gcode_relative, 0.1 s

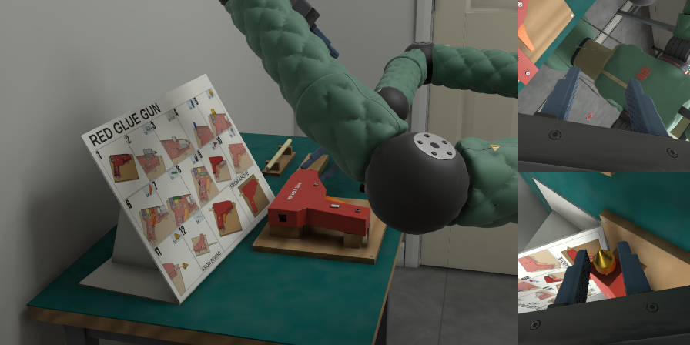R 697 -61 58, 72 41 -56, -65 9 -76, 31. L 671 78 315, -59 -38 -71, -60 -38 70, 50. Base. Camera 574 1326 594, 16 -92 -36, -99 -16 -3

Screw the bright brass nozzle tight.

T1 G91 G1 X0.4 Y-0.6 Z-0.9 A1.1 B5.8 C0.0 S11.1
